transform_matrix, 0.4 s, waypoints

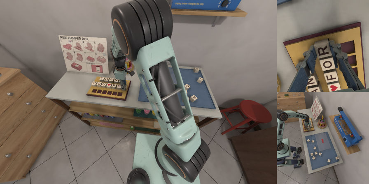R 442 313 870, 1 0 -100, -100 3 -1, 33. Base. Camera -7 144 1431, 59 7 -81, 12 -99 0
matrix: -0.030 -1.000 0.006 0.442 -1.000 0.030 0.003 0.313 -0.003 -0.006 -1.000 0.870; gripper: 0.033
base: 0.000 0.000 0.000

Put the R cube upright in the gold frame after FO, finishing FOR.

matrix: -0.030 -1.000 -0.003 0.442 -1.000 0.030 0.001 0.313 -0.001 0.003 -1.000 0.866; gripper: 0.043
